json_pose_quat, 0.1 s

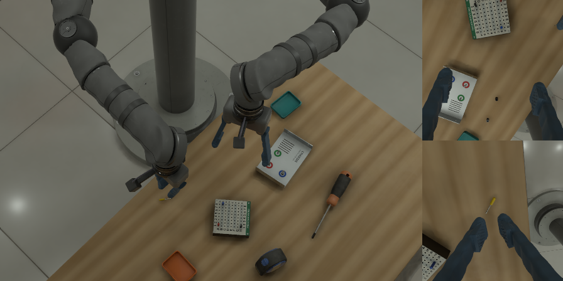R 672 -38 59, -1 0 -100, -74 -68 1, 16. L 628 140 164, 16 -2 -99, -46 -89 -6, 112. Camera 1211 -19 1460, -43 6 -90, 7 100 3
{"right": {"position": [0.672, -0.038, 0.059], "rotation": [0.003, 0.916, -0.402, -0.003], "gripper": 0.016}, "left": {"position": [0.628, 0.140, 0.164], "rotation": [0.009, -0.968, 0.236, -0.081], "gripper": 0.112}}

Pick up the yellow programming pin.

{"right": {"position": [0.680, -0.035, 0.042], "rotation": [-0.002, 0.817, -0.576, -0.001]}, "left": {"position": [0.650, 0.136, 0.153], "rotation": [-0.002, -0.988, 0.127, -0.092]}}
